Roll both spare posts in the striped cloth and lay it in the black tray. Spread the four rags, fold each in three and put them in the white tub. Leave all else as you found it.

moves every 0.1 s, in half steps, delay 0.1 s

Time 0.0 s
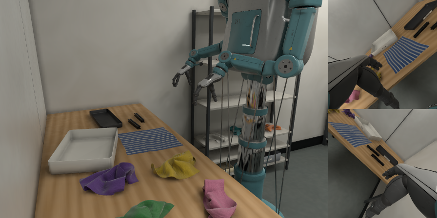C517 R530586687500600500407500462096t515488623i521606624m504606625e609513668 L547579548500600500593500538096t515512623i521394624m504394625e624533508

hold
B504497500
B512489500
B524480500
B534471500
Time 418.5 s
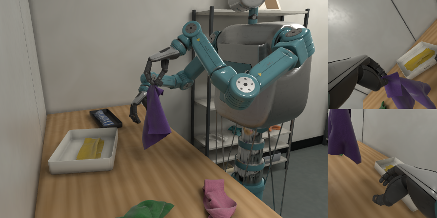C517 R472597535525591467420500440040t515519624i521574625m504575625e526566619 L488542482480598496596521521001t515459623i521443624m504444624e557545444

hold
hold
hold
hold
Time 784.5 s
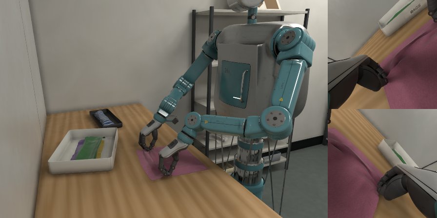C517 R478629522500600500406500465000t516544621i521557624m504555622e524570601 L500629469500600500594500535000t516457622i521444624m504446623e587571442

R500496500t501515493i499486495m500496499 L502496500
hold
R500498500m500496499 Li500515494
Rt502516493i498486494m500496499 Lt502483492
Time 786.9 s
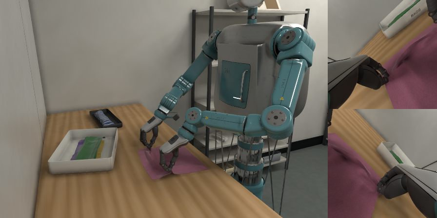C517 R479624522500600500406500465000t516545622i521556625m504552623e523570602 L501624469500600500594500535000t517456623i525446625m504449624e587570440

R500492498 L500492500
R502494498 Lt502480491
L500498500i500518492
hold
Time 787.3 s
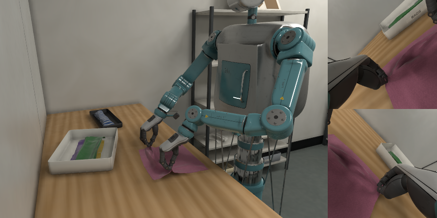C517 R479623522500600500406500465000t516545622i521556625m504552623e523570602 L501623469500600500594500535000t515455622i519445625m504449623e587569440

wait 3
R504490502 L504490502
R508478504 L508478504
R512474505500500502500 L512472503500500502500
R514474507498500502500t502518492 L514474505
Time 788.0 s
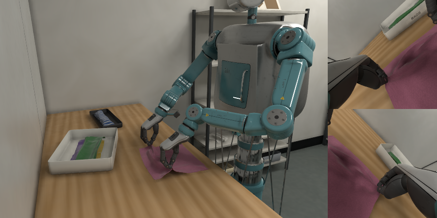C517 R480621522500600500406500465000t516545622i521556625m504552623e523569602 L501621470500600500594500535000t515455623i519445626m504449624e587569439

R518476507498500502500 L518478505498500502500
R520478507 L518478507498500502500
R524480509500500502500i499483493 L522480509498500504500
R527482511498500504500 L524482509
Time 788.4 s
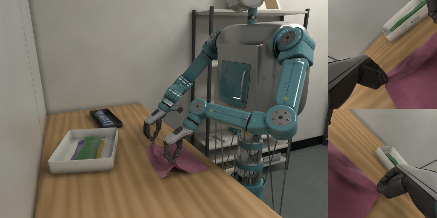C517 R484616524498600499406498465000t516546622i521556625m504552624e523569605 L505616471498600499594502535000t515455623i519445626m504449624e590569438

R529486511498500504500m501495498e505500516 L528486509498500502500
R531488510498500504500i498483493 L529488511498500504500
R533490510498500504500 L531490512
R535492512500500504500t502519491m500494497 L531492512498500504500e520500491
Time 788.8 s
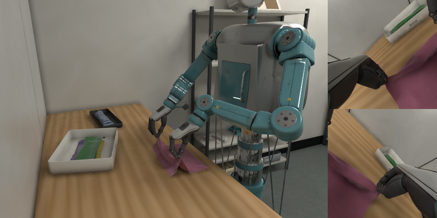C517 R489612525496600498407495465000t516545622i522556625m504552624e525570609 L510612472496600498594504535000t515455623i519445626m504449624e593570436

R535496512500502504500i498483493 L533496512498502504500
R535500512498502504500 L533500512498502504500
R537502512498500504500 L535502510498500504500
R537506512498500504500i501482492 L535504512498500504500
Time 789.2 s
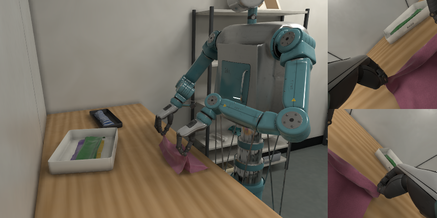C517 R496611528493600497406492466000t515545622i519555625m504552624e528571612 L516611475493600497594508534000t516455623i519445626m504449624e598570435

R535508512498500504500 L533510512498500504500
R535512512498500504500 L531512512498500504500
R535516512498500504500 L531514512498500504500
R533516510498500504500e515504513 L531516512
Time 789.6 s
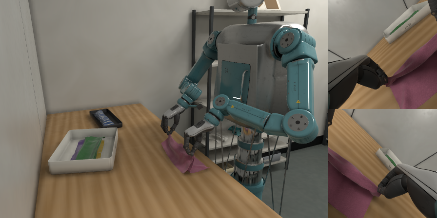C517 R504613531489599496407488466000t514545622i517556625m504552624e533573615 L524613477489599496593512534000t516455623i519445626m504449624e604572435

R529520511500500504500 L529520511498500504500
R527522511500500504500 L526522509
R526524509 L524524509
R522524509498500502500 L522524507500500502500
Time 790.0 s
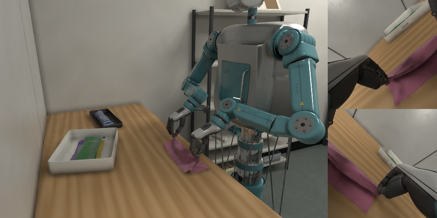C517 R510617533486599495407485466000t514545622i517556625m504552624e537574618 L530616480486599495593515534000t516455623i519445626m504449624e609573436

R520526507498500502500 L518528505498500504500e516500501
R516528505 L514528505
R514528505500500502500 L512528505
R510526503 L510526505
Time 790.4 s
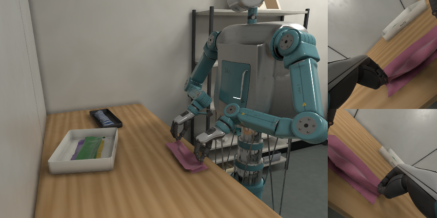C517 R514622534485599494407484466000t514545622i517556625m504552624e540575619 L533622481484599494592517534000t516455623i519445626m504449624e613573437

R506518502 L506516504
L502506500500500502500
hold
hold
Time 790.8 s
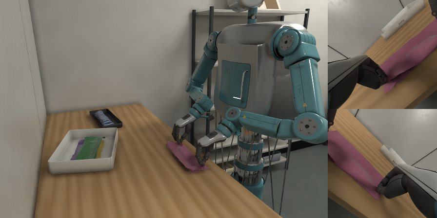C517 R516625535484598494407483466000t514545622i517556625m504552624e542575620 L535625482484599494592517534000t516455623i519445626m504449624e614574438

hold
R500504500500500498500t504518492i502483493m501495498 L500502500502500496500t502482492i501517493m500504498
R500504500502500494500t502507497i503490496m501499499 L498502500502500494500t501492496i501509496m500500499
R498506500504500492500t501495501i503499499m500505501 L496502500502500494500t499505500i500500499m500494501
R496506500504500494500t501492502i502502500 L496504500502500494500t498507502i498498500m500494502
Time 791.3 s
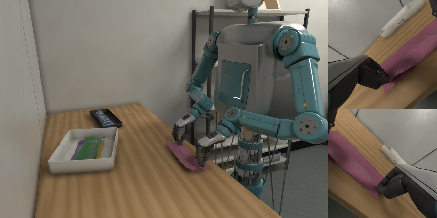C517 R516626535485599494407484466000t514545622i518556625m504552624e542575619 L535626481486599495593515534000t518456623i524446626m504449624e614574438

R498504500502500494500t500487502i502506500m500510501 L498504498504500494500t498512502i499494500m500491502
R500502500502500492500i502504501m500505501 L498504498504500492500i499495500m500495501
R498502500502500492500t500490500i501506500m500506500 L498502498502500492500t500507500i500494500m500495500
R498504500504500494500t500496500m500503500 L498502498502500494500i500497500
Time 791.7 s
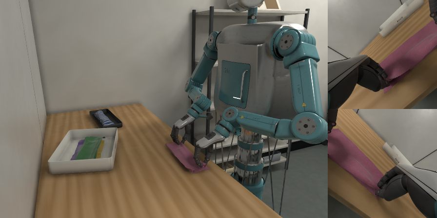C517 R516627535491599496407490466012t515533624i521560625m504560625e541575619 L535627481491600497593510534010t515466625i521441625m504440625e612574437

Rt500499500 Lt501501500
L500502500
hold
hold
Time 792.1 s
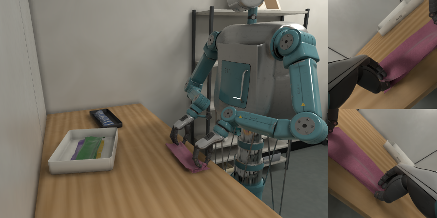C517 R516627535493600498406493466019t515530624i521563625m504563625e540575618 L534627481493600497594507535016t515469624i521438625m504438625e611574437

hold
R500502500t500503500 Lt500499500i500501500m500501500
R500504500t501507498i500497499m500498499 L502502500t500498500i500502500m500502500
Rt500501500i500499500m501500500 Lt500495499
Rt500505499i500497500m500498500 L502502500t500498500
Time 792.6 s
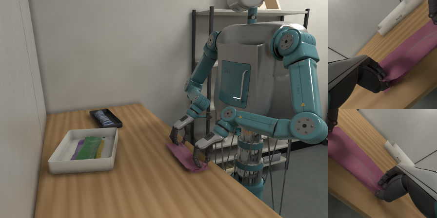C517 R516628535493600498406493466013t515534624i521562625m504563625e540575618 L535627481493600497594507534014t515468625i521439625m504439625e611574438

Rt501508498i499495499m500497500
Rt501514495i499492497m500495498
Rt500497501i500501500m500501500
Rt499497501i500501501m500501500
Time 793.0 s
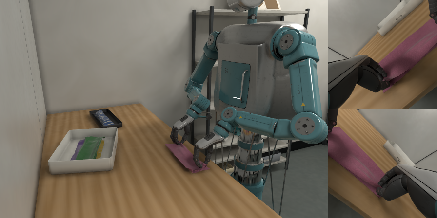C517 R516628535493600498406493466001t516542621i520557623m504559624e540575618 L535627481493600497594507534011t515466624i521440625m504440625e612574438

Rt500500501i500499500m500499500
Rt500505499i500496499
Rt501507498i500495499m500497500 Lt500495498i500503499m500501499
R502500500t499495501i500503501m500501501 Lt500498500i500502500m500502500
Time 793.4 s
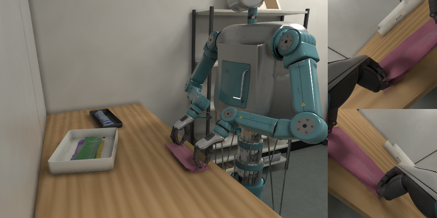C517 R516628535493600498406493466003t516540623i521557624m504559624e540575618 L535627481493600497594507534011t515466625i521440625m504440625e612574438

Rt500499500i500501500m500501500 L502500500t500497500i500502500m500501500
Rt500505498i500498499m500499499 Lt500494498i500504498m500502499
Rt501509497i500495498m500497499 Lt501487495i500508497m500505498
Rt501510497i500495498 Lt501489497m500504499
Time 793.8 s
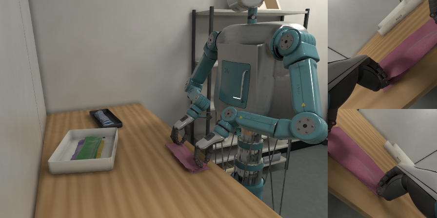C517 R516628535493600498406493466002t516541622i521557624m504559624e541575618 L535627481493600497594507534003t515461623i521444624m504442624e612574437

Lt501494498i500504499
Rt501510497i500494498m500497499 Lt501493498i499506499
Rt501511496i499493498 Li499506498m500501499
Rt501514494i499491497m500495498 L500500502t501492497i499507498m500502499
R500500502t502515493i499489496 Lt501491497
L502500502
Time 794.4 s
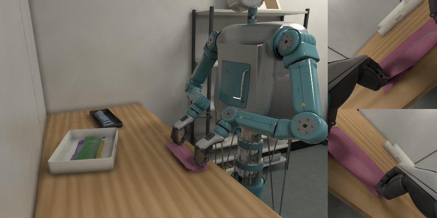C517 R516628535493600498406493466000t516542622i521557624m504558624e541575618 L535627481493600497594507535000t515458623i521444625m504445624e612574438

Rt502515494i500490496 Lt501492497
R502502500
Rt502517493i500489496m501495498 Lt502490496i499508497m500502499
Rt502519491i499487495m501494497 Lt503482492i499513494m501505498
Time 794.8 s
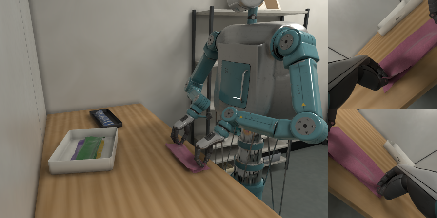C517 R516627535493600498406493466000t516542622i521557624m504558624e541575618 L535627482493600497594507534000t515458623i521444625m504445624e612574438

Rt502520491 Lt503480491i499515494m501506498
hold
Rm500494498 Lt503479491
Li499516493
Ri500486495m500493498 Lm500506497
Lt503478490
Rm500493497
Rt502522490i498486494
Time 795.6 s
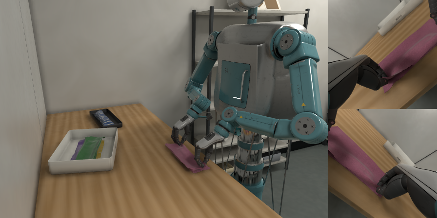C517 R516628535493600498406493466000t516542623i522556625m504557624e541575618 L535627482493600497594507534000t514458623i519444625m504446624e612574438

R496492498m500493497 L498494498
R492478496498500502500 L492480496500500502500
R486466495e482494497 L486466493
R482460493498500504500 L482460493498502504500
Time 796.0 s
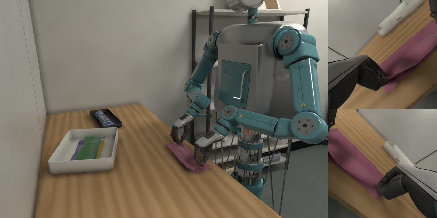C517 R515625534492600497406492466000t515542623i520556625m504556624e540575618 L534625481493600497594508534000t514458623i519444625m504446624e612574437

R480456491 L478456491
R478452491498500504500 L478452491498500504500e477490489
R477450489498502504500 L476448491498500504500e475488489
R475448489498502506500 L474448491498500504500e477490489
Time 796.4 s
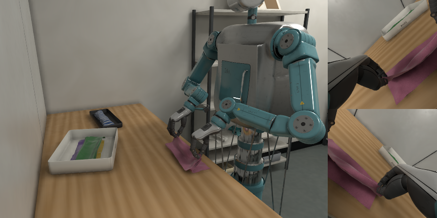C517 R511615533490599496407489466000t515542623i520556625m504556624e536574617 L530615479490599496593511534000t514458623i519444625m504446624e608572435

R473446487 L471446489498500506500e476490491
R471444489498500504500 L471446489498500506500
R471442489498500506500 L471444487498500504500
R469442488498500506500 L469442488498500504500
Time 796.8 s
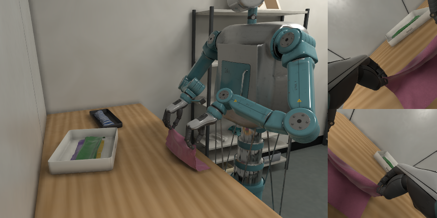C517 R505604530486599495407485467000t515542623i520556625m504556624e532572614 L524604477486599495593515533000t514458623i519444625m504446624e603570433

R469442486498500504500 L469440488498500504500
R467440486498500504500e467484478 L467442488498500506500
R467440486498500506500e465482478 L467442488
R467442488498500506500 L467442486498500504500
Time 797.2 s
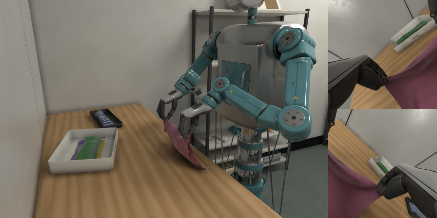C517 R498592528483598494407482467000t515542623i520556625m504556624e526570610 L517592475483598494592518533000t514458623i519444625m504446624e597568433

R469444488498500504500 L467442486496500504500
R467444486498500504500 L467444486498500506500e466478492
R467446486498500504500 L469446488498500506500
R469446488498500504500 L469448488498500504500
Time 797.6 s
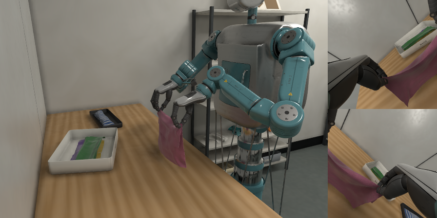C517 R491580525480598492408478467000t515542623i520556625m504556624e520567605 L510580472479598493592522533000t514458623i519444625m504446624e589564432

R469448490498500504500 L469450488498500504500
R469452490498500506500 L471450487498500504500
R471456489 L473454489498500504500
R475458489498500504500 L474458491498500504500
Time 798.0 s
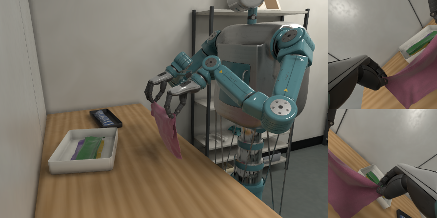C517 R485570523477597491409475467000t515542623i520556625m504557624e515563601 L505570469477597492591524533000t514458623i519444625m504446624e582560431

R475460489498500504500e479476485 L476462491
R478466491 L478464491500500504500
R484474495500500502500 L484474493
L492488496
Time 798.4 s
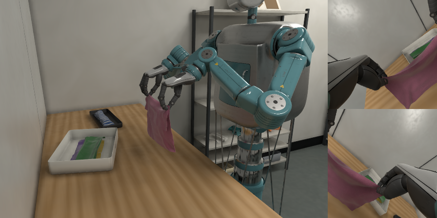C517 R480562521475596491409473468000t515542623i520556625m504557624e511558597 L499562467475596491591527533000t514458623i519444625m504446624e577556431

R498496498
hold
hold
hold
